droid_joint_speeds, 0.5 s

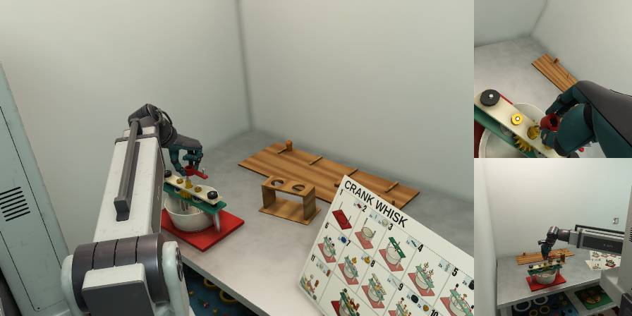R joints -62 96 31 -28 -72 52, 388 493 1050, 0 -1 -100, 97 24 0, 21, tips 15 30 122, 23 65 123, 6 67 122, -8 29 64, -17 31 57. Torso joints 696. Base. Camera -60 -632 1701, 42 78 -47, 84 -53 -11

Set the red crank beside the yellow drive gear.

[-0.02, -0.04, -0.002, 0.01, 0.02, -0.04, 0.94, 0.000, 0.000, 0.000, 0.000, 0.000, 0.000, 0.000, 0.000, 0.000, 0.000, 0.000, 0.000, 0.000, 0.000, 0.000, 0.000, 0.000, 0.000, 0.000]
